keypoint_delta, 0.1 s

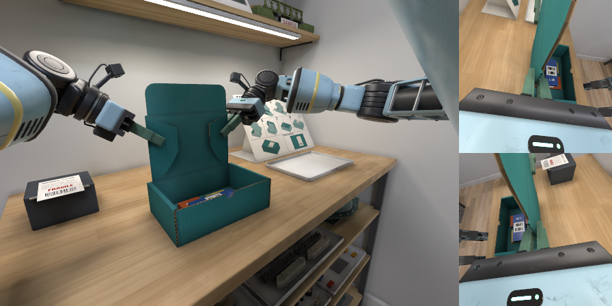R -19 97 570, -63 58 -52, -64 0 77, 7. L -162 94 463, 69 57 45, 55 1 -84, 6. Base. Camera 1086, 0 26 96, 100 1 0

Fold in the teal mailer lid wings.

R501500496507500490489500512 L502501501498500505505500495 B500500500
